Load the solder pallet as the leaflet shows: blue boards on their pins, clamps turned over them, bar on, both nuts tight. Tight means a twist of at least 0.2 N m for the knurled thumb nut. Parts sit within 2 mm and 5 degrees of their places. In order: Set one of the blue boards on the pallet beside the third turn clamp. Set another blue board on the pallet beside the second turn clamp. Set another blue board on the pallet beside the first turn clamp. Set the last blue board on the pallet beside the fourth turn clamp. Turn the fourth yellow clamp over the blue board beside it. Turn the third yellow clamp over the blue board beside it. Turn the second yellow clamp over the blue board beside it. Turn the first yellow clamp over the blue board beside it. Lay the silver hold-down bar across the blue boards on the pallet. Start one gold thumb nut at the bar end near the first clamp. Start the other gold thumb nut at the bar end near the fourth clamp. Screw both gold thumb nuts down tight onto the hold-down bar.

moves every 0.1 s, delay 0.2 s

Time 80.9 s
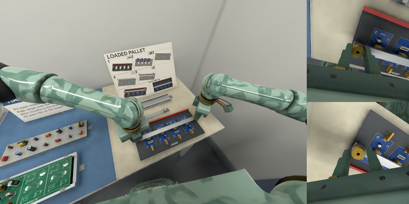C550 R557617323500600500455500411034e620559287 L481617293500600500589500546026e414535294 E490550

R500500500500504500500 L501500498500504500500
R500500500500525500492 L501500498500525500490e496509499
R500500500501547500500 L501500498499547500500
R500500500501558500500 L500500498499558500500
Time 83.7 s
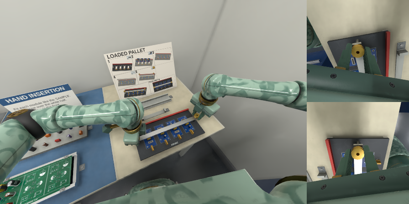C550 R557617323501600500551500414025e620550290 L481617293500600500510500599026e410568286 E490550

R500500500500500500504
L500500500500500500500
hold
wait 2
R500500500500499500511 L500500500500500500510
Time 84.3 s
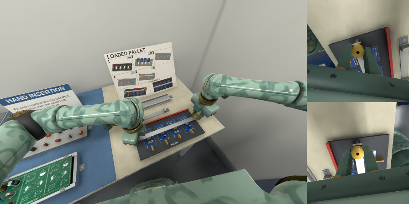C550 R556617323500600500545500411025e620550290 L481617293500600500516500599026e410569286 E490550

hold
R500499499500500500500
R500499499 L500499499
R500499499500499500500 L500499499500498500500
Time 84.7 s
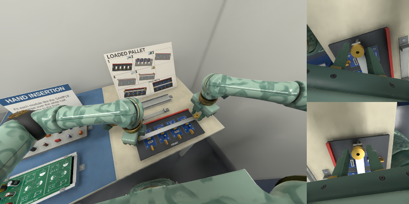C550 R556617323500600500546500411036e620550290 L481617293500600500516500599036e410569285 E490550

R500500500500480500500 L500500499500479500500
R500500500500456500500 L501500499500456500500
R500500500500443499500 L500500499500443500500
R500499500500440499500 L500499499500440499500e498488504
R500499499500440500500 L500499500501440499500
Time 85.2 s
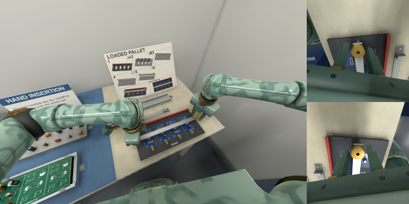C550 R556617323500600500563500422036e620551289 L481617293499600500495500600036e410566287 E490550

R500499499500440500500 L500499500501440500500
R500500499500440500500 L500499499500440500500e501487504
R500500500500439500500 L500500499500440500500
R500500500500440499500 L500500500500440500500
